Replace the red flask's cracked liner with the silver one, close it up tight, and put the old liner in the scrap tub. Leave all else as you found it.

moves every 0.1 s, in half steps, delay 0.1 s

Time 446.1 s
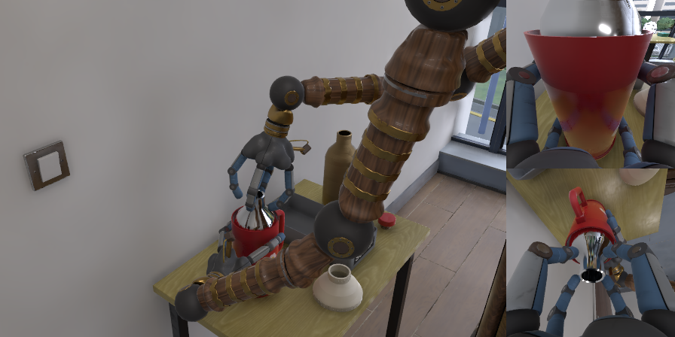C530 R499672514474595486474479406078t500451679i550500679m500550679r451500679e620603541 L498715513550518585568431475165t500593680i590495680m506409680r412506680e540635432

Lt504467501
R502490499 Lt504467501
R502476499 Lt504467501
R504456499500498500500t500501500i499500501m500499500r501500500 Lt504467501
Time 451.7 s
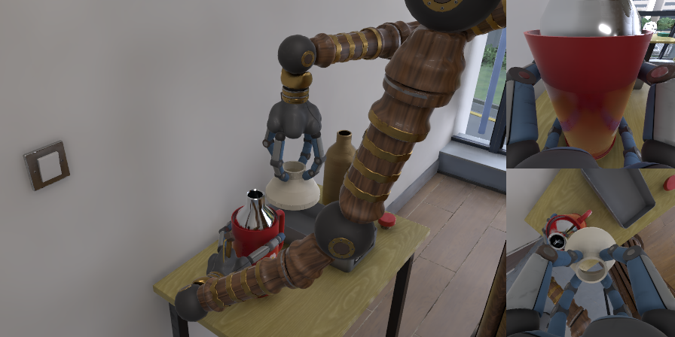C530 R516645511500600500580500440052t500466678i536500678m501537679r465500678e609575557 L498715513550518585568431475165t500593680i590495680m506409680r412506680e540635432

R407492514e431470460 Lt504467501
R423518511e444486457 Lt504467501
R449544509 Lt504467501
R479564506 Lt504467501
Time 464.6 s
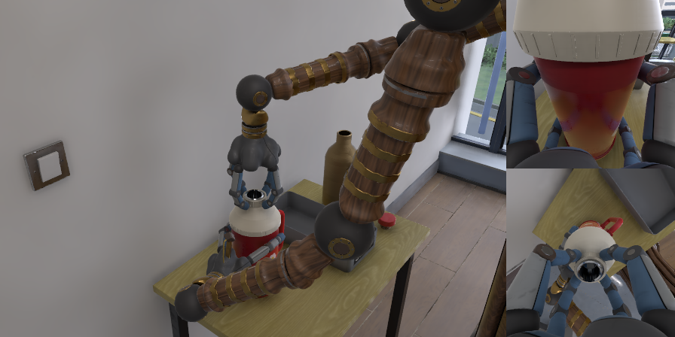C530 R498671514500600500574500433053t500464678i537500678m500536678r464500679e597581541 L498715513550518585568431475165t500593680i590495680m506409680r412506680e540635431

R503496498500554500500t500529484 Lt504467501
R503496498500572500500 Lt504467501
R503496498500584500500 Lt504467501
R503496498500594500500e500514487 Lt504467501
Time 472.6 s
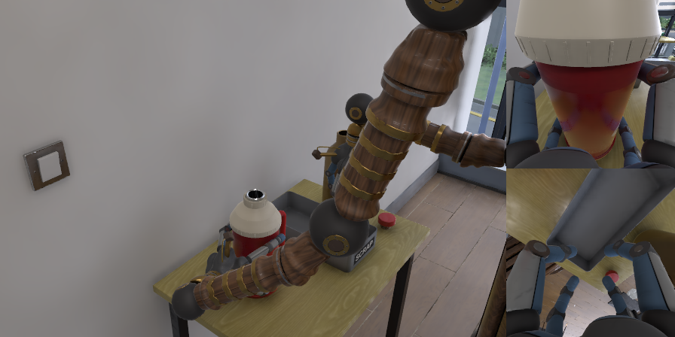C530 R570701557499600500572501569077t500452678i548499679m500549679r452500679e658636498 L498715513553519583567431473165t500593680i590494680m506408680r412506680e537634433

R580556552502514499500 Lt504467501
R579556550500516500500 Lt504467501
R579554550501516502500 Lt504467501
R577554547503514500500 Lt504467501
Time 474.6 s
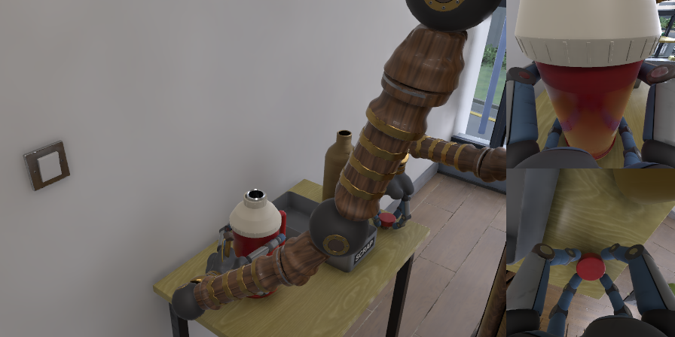C530 R604734577500600500586500552054t500464679i537500679m500537679r464500679e664637495 L498715513553519583567431473165t500593680i590494680m506408680r412506680e537634433

Rt500508500i495500500m500495500r503500499 Lt504467501
R503488498t500512493i481500490m500481490r521500489 Lt504467501
R500474497t500523485i465500478m500464478r537500477 Lt504467501
R484450489t500527482i459499473m500458472r542499473 Lt504467501
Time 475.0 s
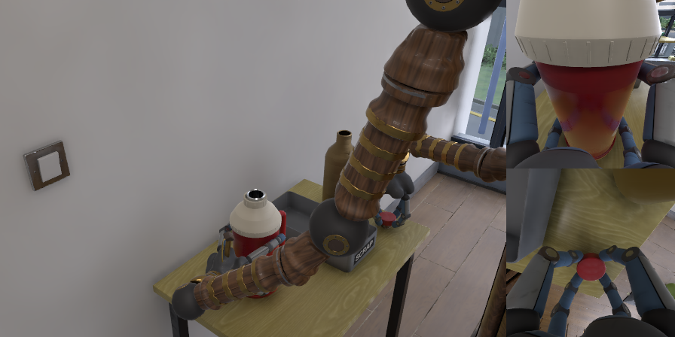C530 R604731577500600500586500552048t500467679i534500679m500534679r467500679e664637494 L498715513553519583567431473165t500593680i590494680m506408680r412506680e537634433

R462432476t500529482i457500472m499458472r543500472 Lt504467501
R441428462m499458472r543500472 Lt504467501
R429434454 Lt504467501
R422438451 Lt504467501
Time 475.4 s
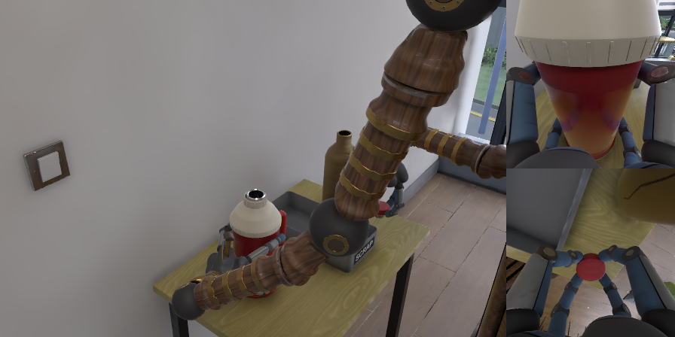C530 R592716570500600501586500552047t500467678i534500678m500534678r467500678e663637492 L498715513553519583567431473165t500593680i590494680m506408680r412506680e537634433

R422440451e488496524 Lt504467501
R422442451 Lt504467501
R423444453 Lt504467501
R419444451 Lt504467501
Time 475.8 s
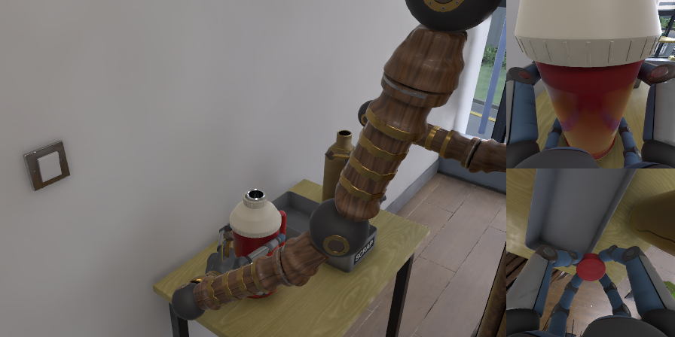C530 R574703559500600501586499552047t500467678i534500678m500534678r467500678e659636497 L498715513553519583567431473165t500593680i590494680m506408680r412506680e537634433

R422442451 Lt504467501
R422442451 Lt504467501
R422442451 Lt504467501
R422442451 Lt504467501
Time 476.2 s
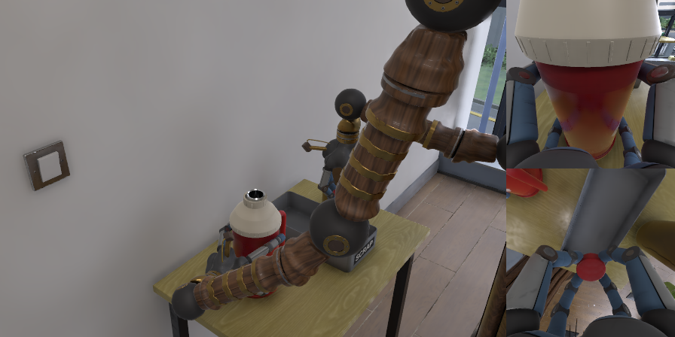C530 R556691548500600501586499552047t500467678i534500678m500534678r467500678e651633505 L498715513553519583567431473165t500593680i590494680m506409680r412506680e537634433

R422442451e450476546 Lt504467501
R425442452e446472544 Lt504467501
R423442453e440468536 Lt504467501
R422442451e433466531 Lt504467501
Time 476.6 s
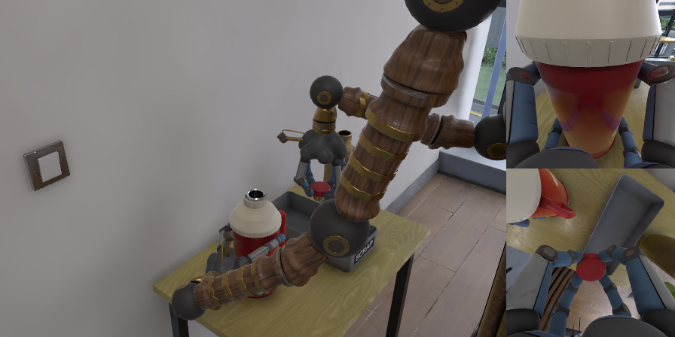C530 R539678537500600501586499552047t500467678i534500678m500534678r467500678e638627514 L498715513553519583567431473165t500593680i590494680m506409680r412506680e538634433

R422442451e430464526 Lt504467501
R425440452e427460521 Lt504467501
R423440453e427456516 Lt504467501
R422442451i457501472r543499472e423454511 Lt504467501
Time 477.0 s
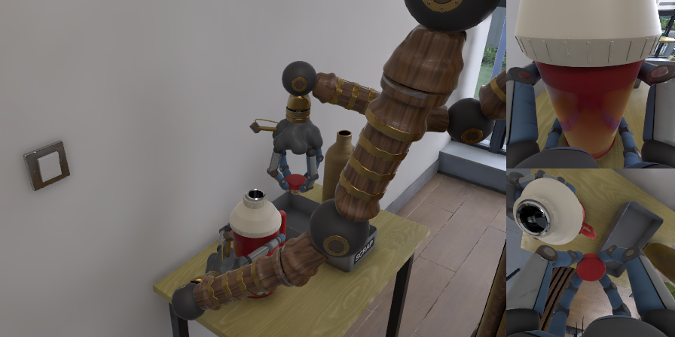C530 R521665526500600501586499552047t500467678i534500678m500534678r467500678e622618518 L498715513553519583567431473165t500593680i590494680m506409680r412506680e538634433

R424444450e422450504 Lt504467501
R425452452 Lt504467501
R427464455 Lt504467501
R448492465 Lt504467501
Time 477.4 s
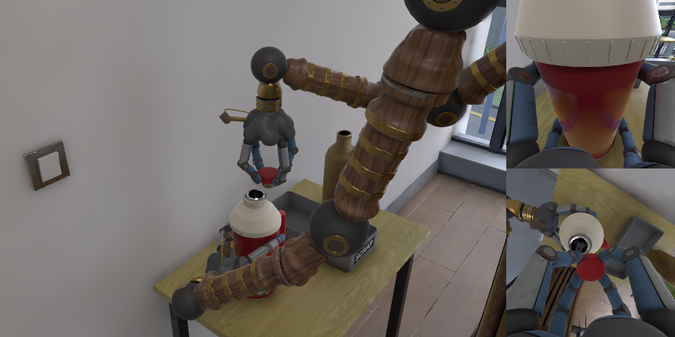C530 R503655516501600501586499552047t500467678i534500678m500534678r467500678e604607517 L498715513553519583567431473165t500593680i590495680m506409680r412506680e538634432

R473520481 Lt503471502i449526493m473551494r549473493
R492538493 Lt502487502i475508501m492525501r524492501
R501542502t500526486i461501476m499461476r539500476 Lt500501500i500500501m500499500r500500501
R504534502t500512494i481501491m499481491r519500491 Li501500500r499500500
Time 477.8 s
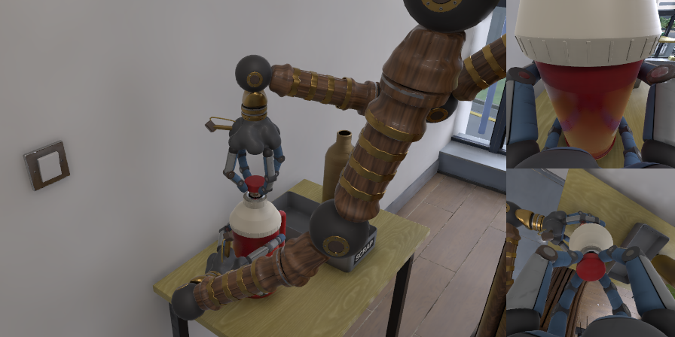C530 R499662513501600500586499552047t500467678i534500678m500534678r467500678e602606515 L498715513553519583567431473167t500595679i591493680m507408679r411507680e538634432

R504522499t500499500i499500500m500499500r501500500 Lt500501500i501501500m499498500r498499500
R503510498t500499500i501500500m500501500r499500500 Lt500501500i501502500m499498500r498498500
Rt500499500i501500500m500501500r499500500 Lt500503500i503502500m498496500r496498500
Rt500499499i501500499m500501499r499500499 Lt500509500i511505500m495489500r487495500
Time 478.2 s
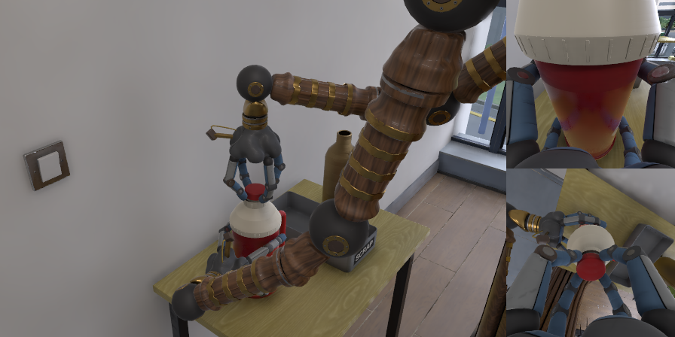C530 R499665513500600500586500552052t500464678i536500679m500537679r465500679e603607514 L498716513553518583567431473173t500598679i594494679m507405679r408506680e538634432

Rt500497499i503500499m500503499r497500499 Lt500514499i519506499m494483499r479494498
Rt500489501i510500500m500510500r488500500 Lt500518496i519505496m496482496r479496496
Rt500488501i512500500m500512500r487500500 Lt500514494i516502493m498483492r483498493
Ri509500501 L504496499t500510494m499491494r490499494
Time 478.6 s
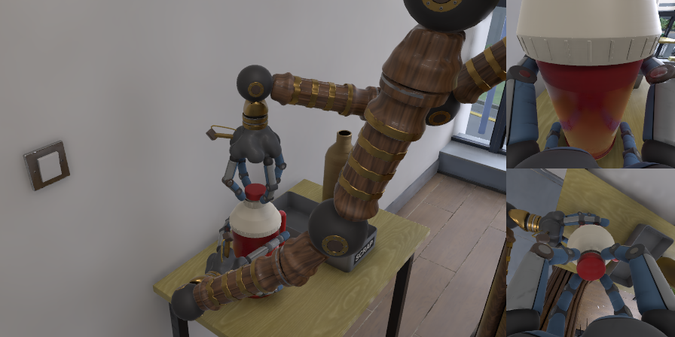C530 R499665513500600500586500552070t500455678i545500678m500545679r455500678e603607514 L498715513553518583567431473195t500617676i616500676m501384676r385501676e537634433

R504498499m500504500r496500500 Li505500496
L504498499
R504498499 Lt500499500
hold
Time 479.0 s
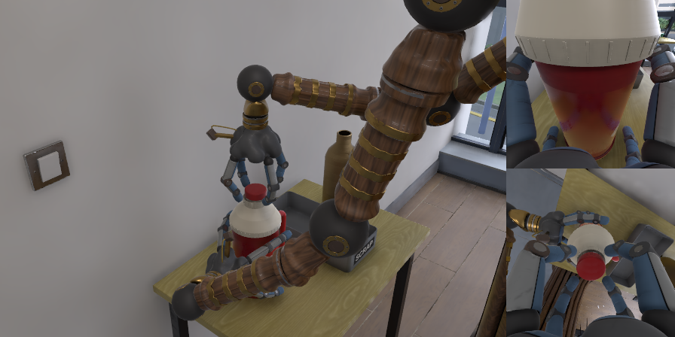C530 R499665513500600500586500552077t500451678i549500679m500549678r451500678e603607514 L498715513553518583567430473195t500621672i620500672m500380672r379500672e538634432

L503496500
R504492499 L502494496
R504478499 L495490486
R504462499500500503500t500495501i505500500m500505501r495500501e497492512 L485482471
R508444501502500506500t500490501i510500500m500510501r490500501 L473470448
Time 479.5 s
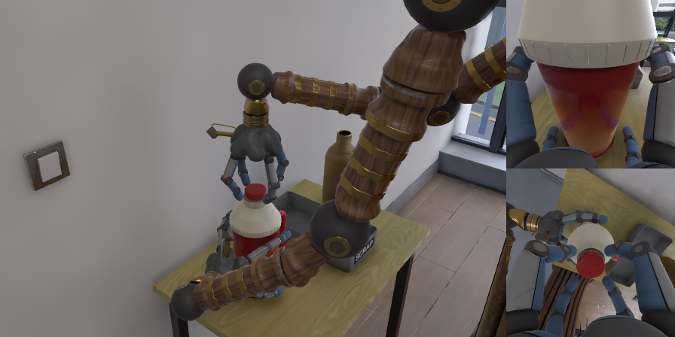C530 R499662513500600500586500552078t500451678i549500679m500549679r451500678e603607515 L497714511553518583567430473195t500621672i620500672m500380672r379500672e539635431

R521440511505502509500t500485500i515500500m500515500r485500500 L465460431498500501500
R548462529507504520500t500483500i517500500m500517500r483500500 L466454420494500505500
R571488546511506527500t500483500i518500500m500518500r482500500 L473450415489500509500
R587508554512506529500t500483500i518500500m500519500r482500500 L485448415483500511500
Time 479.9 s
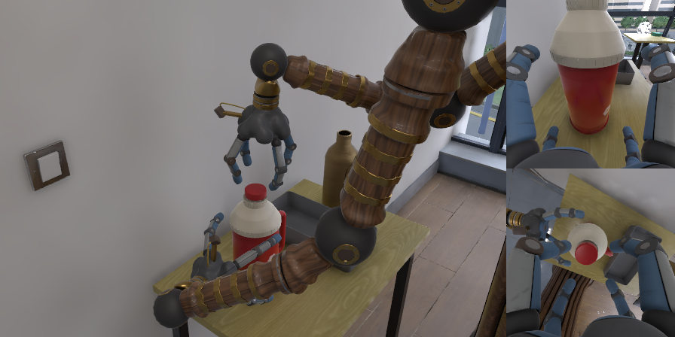C530 R505653518488599505586508550113t500433679i566500679m500566679r434500679e618617516 L489706495552523583569431476195t500621672i620500672m500380672r379500672e544636426

R588518556512506529500t500483500i518500500m500519500r482500500e624572468 L494450416478500514500
R581524553512504526500t500483499i518500499m500518499r482500499e617564453 L496454420477500515500
R575528548511504524500t500483499i518500499m500518499r482500499e604554432 L495458425478500514500
R558524536509504518500t500482500i518500500m500518500r482500500 L497470444481500512500
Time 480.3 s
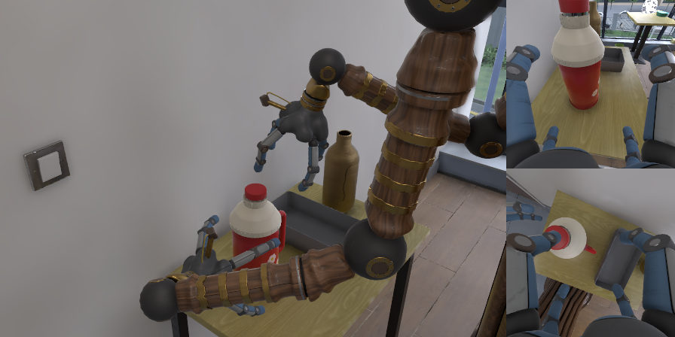C530 R523656530467593514584523548158t500411679i588500679m500589679r412500679e645632505 L487696477547542577576437488195t500621672i620500672m500380672r379500672e555638420

R538516524507504512500t500482500i518500500m500518500r482500500 L500482467488502507500
R526514518505502506500t500491501i512500500r487500500 L500488480492502503500
R524512515505502506500t500494500r494500500 L502488483492500503500
R525510516505502506500 L504488482492500506500
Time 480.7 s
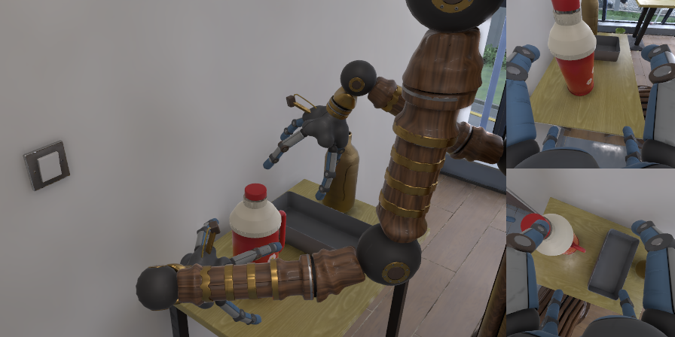C530 R530660536459589518583529548195t500392679i609500679m500609679r391500679e654636495 L486692469545552573580440494195t500621672i620500672m500380672r379500672e558638419

R528508514503502508500t500499500 L505488481492500506500
R528508514503502508500t500501500 L503486480494500505500e506500488
R533514520506502511500 L500486480492500506500e505500484
R549524531508504517500 L499484476490500507500e508500481
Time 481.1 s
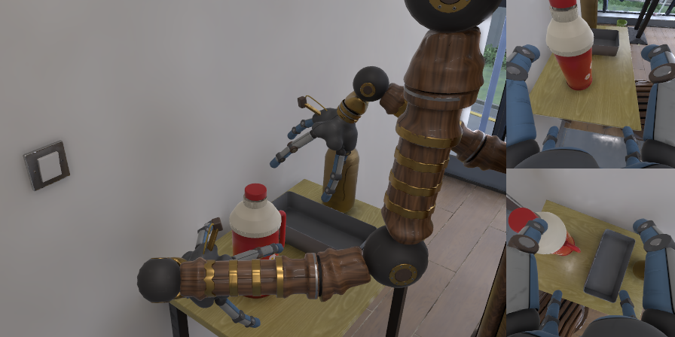C530 R536662540453586521582533548195t500390679i610500679m500610679r390500679e660638485 L486690465542558570582443498195t500621672i620500672m500380672r379500672e561638416

R567532542510504523500 L501484472488500507500e509500483
R579536547511504527500 L502488483e505500491
R583540552512506529500 L504494495498500501500e499500498
R585542555512506529500
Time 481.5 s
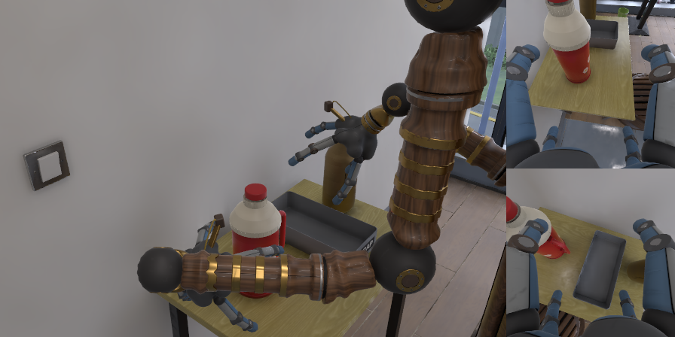C530 R550669550439575528576544548195t500390679i609500679m500610679r390500679e671637461 L486688461540564566584446501195t500621672i620500672m500380672r379500672e562638414

R587542557513506530500e536486432 L501500502
R585544558513508530500
R584544557512508529500
R580542555512506526500
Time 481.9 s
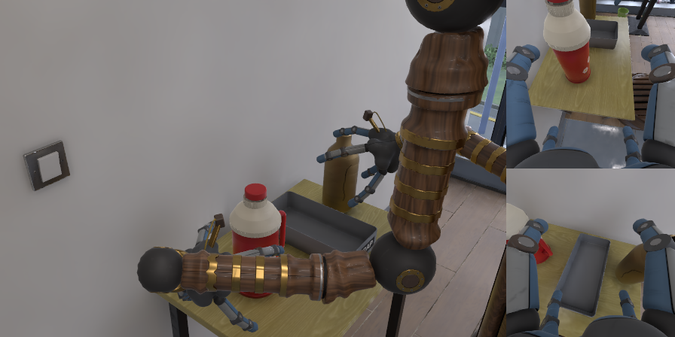C530 R568678563426556537567556549195t500390679i609500679m500610679r390500679e677635449 L486688461540564566584446501195t500621672i620500672m500380672r379500672e562638414

R571538554511506524500
R563540555510504525500 L502498499
R555542561511504524500e489508531
R550544565511506524500e477510543
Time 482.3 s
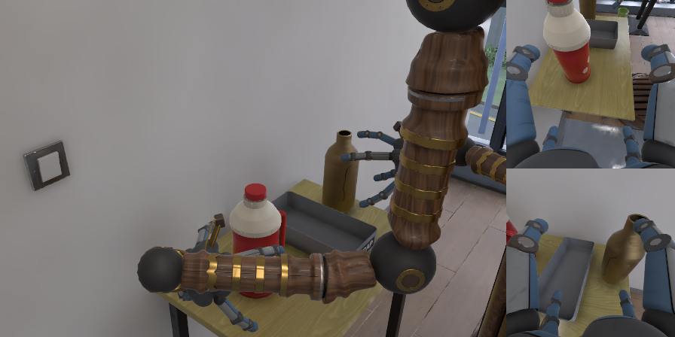C530 R581686574419540542558563552195t500390679i609500679m500610679r390500679e680635451 L486688461540564566584446501195t500621672i620500672m500380672r379500672e562638414

R545546569510506525500
R539542564509504521500
R529528548507504515500
R516516528505502509500
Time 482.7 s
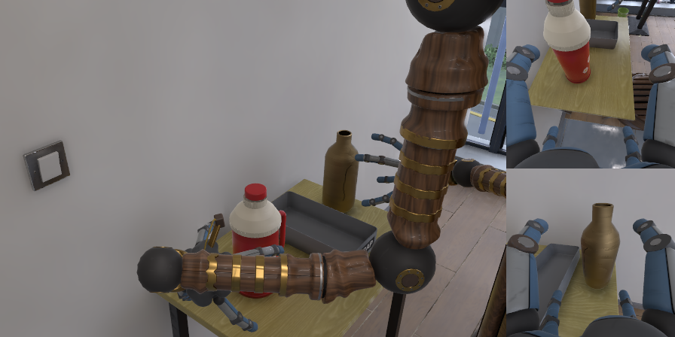C530 R591696591415520548547569555195t500390679i609500679m500610679r390500679e674638466 L486688461540564566584446501195t500621672i620500672m500380672r379500672e562638414

R509506511
hold
hold
hold
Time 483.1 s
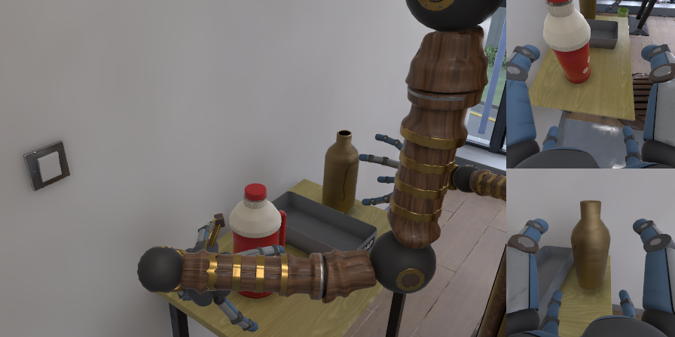C530 R593698593414517549545570556195t500390679i609500679m500610679r390500679e673638468 L486688461540564566584446501195t500621672i620500672m500380672r379500672e562638414

hold
hold
R499500498
R499500498 L500500500
hold
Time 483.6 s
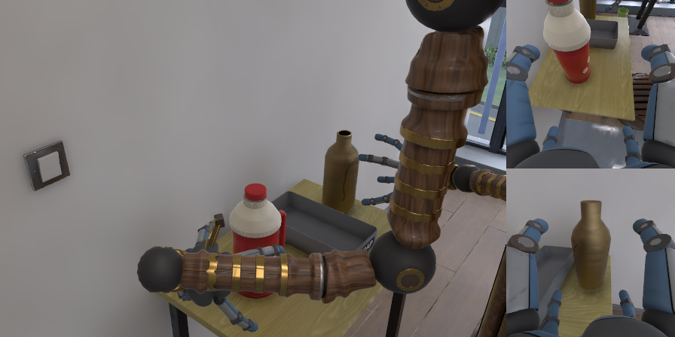C530 R592698593414517549545570556195t500390679i609500679m500610679r390500679e673638468 L486688461540564566584446501195t500621672i620500672m500380672r379500672e562638414

hold
R494506505
R483514511
R467524520
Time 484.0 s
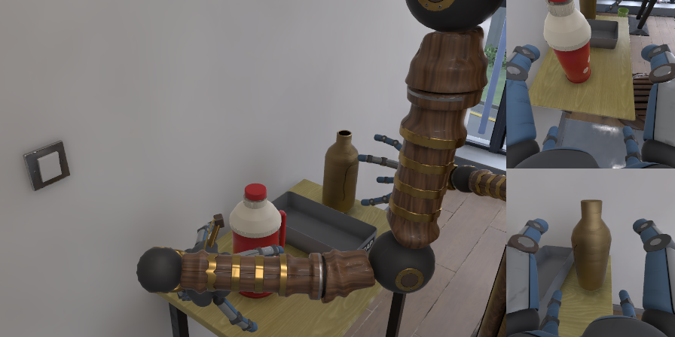C530 R591699594414517549545570556195t500390679i609500679m500610679r390500679e673638471 L486688461540564566584446501195t500621672i620500672m500380672r379500672e561638414

R452534527
R446536531
R448534530
R452530529
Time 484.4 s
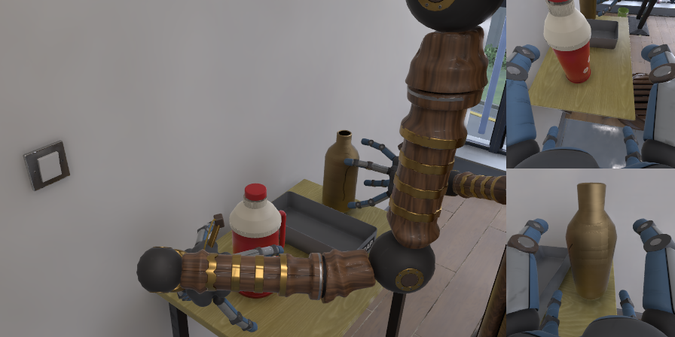C530 R580706600414516549545570556195t500390679i609500679m500610679r390500679e668638485 L486688461540564566584446501195t500621672i620500672m500380672r379500672e561638414

R454524525t500503500i497500500m500497500r503500500
R465518520t500508500i492500500m500492500r508500500 L503498498
R477512513t500511500i488500500m500489500r511500500
R489504506t500510500i489500500m500489500r511500500
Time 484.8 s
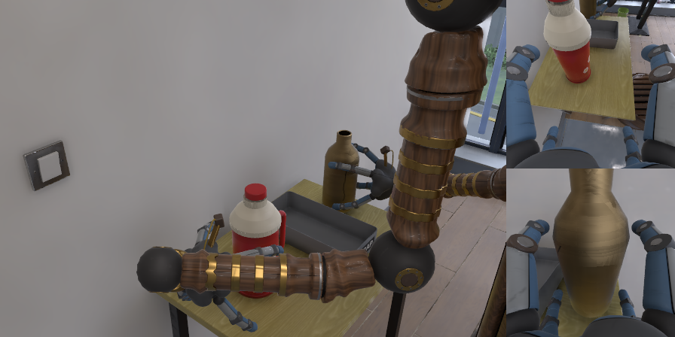C530 R571712606414517549545570556187t500397679i603500679m500603679r397500679e664637496 L486688461540564566584446501195t500621672i620500672m500380672r379500672e562638414

Rt500507500i489500500m500489500r510500500
Rt500505500i489500500m500489500r510500500
Rt500505500i489500500m500489500r510500500
Rt500506500i489500500m500501500r510500500
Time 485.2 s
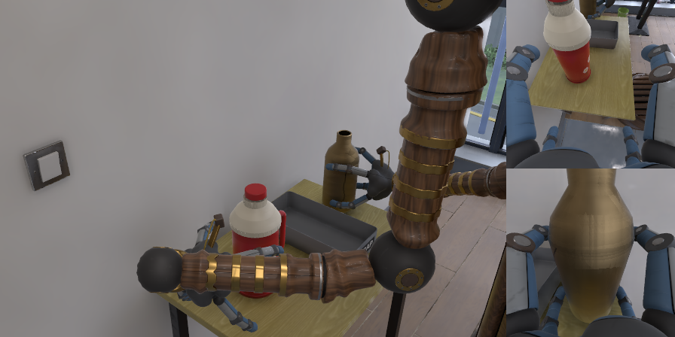C530 R570712607414517549545570556164t500407679i589500679m500590679r410500679e664637496 L486688461540564566584446501195t500621672i620500672m500380672r379500672e562638414

Rt500508500i502500500r498500500
R502498499t500503500i500499500m499500500r500501500
Rt500508501i478498500m499478501r520501501
Rt500522500i456498496m500456497r542500497
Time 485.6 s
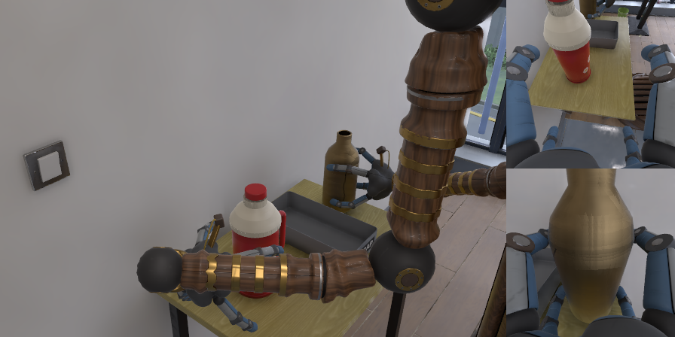C530 R570712607414517549546570555159t500412679i588501679m501591679r411500679e664637496 L486688461540564566584446501195t500621672i620500672m500380672r379500672e562638414

Rt500535498i442498490m500443492r556500492
Rt500535498i446496490m496449492r553504492
R503498498t500534498i450491490m491455493r549509492
R503484498i451489490m489456493r548511492
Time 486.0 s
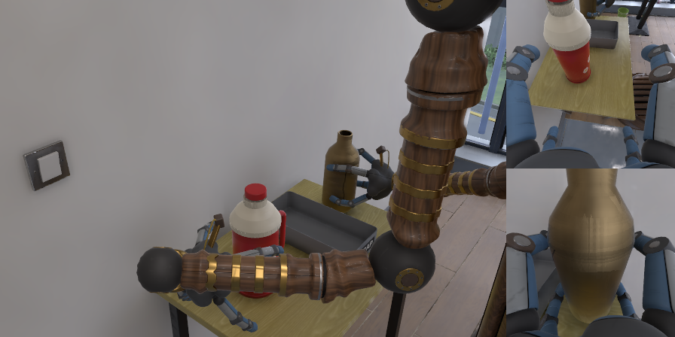C530 R570712607414517549546569556144t500415679i579506679m507579680r419493680e664637496 L486688461540564566584446501195t500621672i620500672m500380672r379500672e562638414

R503470498i451486490m488456493r548512492
R502462499494500492500i451483490m489454492r549512491
R500464497488502484500i451481490m488454492r549513491
R499468496487504480500
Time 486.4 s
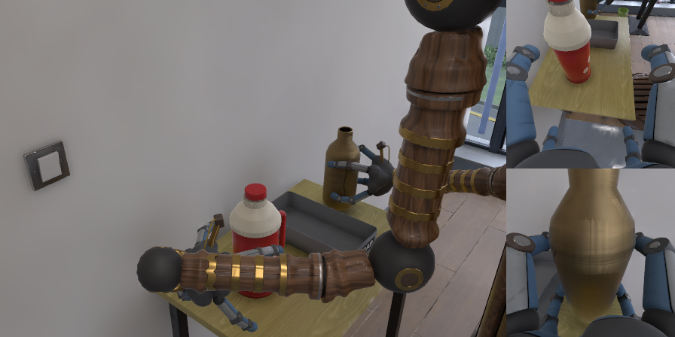C530 R570707606416523548549569553145t500416679i578508679m506580680r419494680e666638489 L486688461540564566584446501195t500621672i620500672m500380672r379500672e562638414

R497474492487502480500i451479489m487454492r549515491
R498480494487502483500i451477489m486454492
R498484491485502481500i451476489r549516491
R497482490484502479500i452475489m485454492r549517491 L503498500
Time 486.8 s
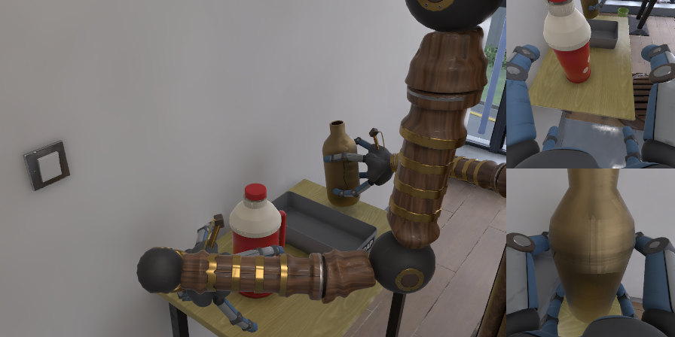C530 R569703605422541546561566544145t500416679i579507679m506580680r419494680e667638484 L486688461540564566584446501195t500621672i620500672m500380672r379500672e562638414

R496482488484504479500t501531499i452474489m484455492r549518491
R493484485483504475500i452472489r549519491
R493484480480502470500
R491482479478504469500t501532498i452470488m482455492r549521490
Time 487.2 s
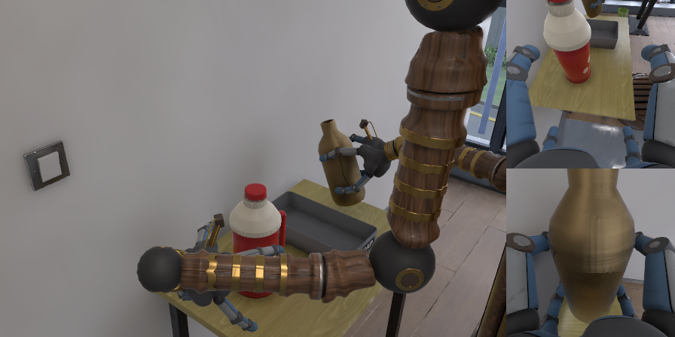C530 R568700601432561541574558535145t500415679i579506679m506580680r419494680e666638484 L486688461540564566584446501195t500621672i620500672m500380672r379500672e562638414

R489484479480504470500
R487486477478502471500t501532498i452468488m481456492r550522490
R488486474477502470500
R485486471478504469500t501532498m480456492r550524489
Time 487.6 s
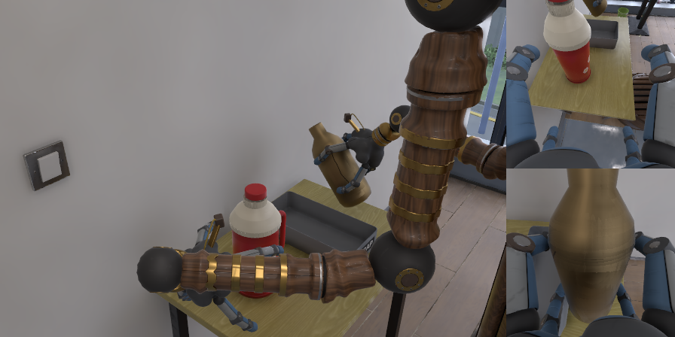C530 R566698596450581531586544524145t500415679i579507679m506580680r419495680e662637492 L486688461540564566584446501195t500621672i620500672m500380672r379500672e562638414

R483488468478504469500t501532498m479455492
R482490463477502470500
R481494462477502470500t501532498m477455491r549525489
R476498455477502470500
